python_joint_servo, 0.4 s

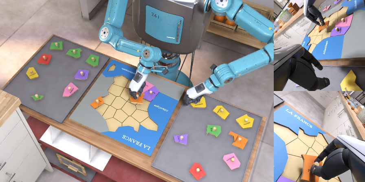R joints 59 -2 -66 90 8 -107 79, 504 37 76, -1 0 -100, 96 -29 -1, 2, tips 16 34 124, 16 57 126, 7 45 63. L joints 59 79 -69 122 79 -40 -8, 426 279 77, 1 -1 -100, -67 74 -2, 14, tips 15 -26 125, 15 -67 126, 6 -43 74. Torso joints 264. Base. Camera 1258 395 1281, -52 -25 -81, -45 90 1
right.servo_j([1.029, -0.038, -1.148, 1.575, 0.146, -1.871, 1.386])
right.gripper.move(0.002)
right.move_thumb(0.016, 0.034, 0.124)
right.move_index(0.016, 0.057, 0.126)
right.move_middle(0.007, 0.045, 0.063)
left.servo_j([1.033, 1.387, -1.209, 2.126, 1.377, -0.698, -0.140])
left.gripper.move(0.014)
left.move_thumb(0.015, -0.026, 0.125)
left.move_index(0.015, -0.067, 0.126)
left.move_middle(0.006, -0.043, 0.074)
torso.move(0.264)
base.move(0.000, 0.000, 0.000)

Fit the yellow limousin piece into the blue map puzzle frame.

right.servo_j([1.104, -0.169, -1.281, 1.326, 0.198, -1.857, 1.640])
right.gripper.move(0.000)
right.move_thumb(0.017, 0.043, 0.122)
right.move_index(0.018, 0.048, 0.123)
left.servo_j([0.966, 1.692, -1.267, 2.059, 1.840, -0.545, -0.652])
left.move_thumb(0.016, -0.027, 0.125)
left.move_index(0.015, -0.066, 0.126)
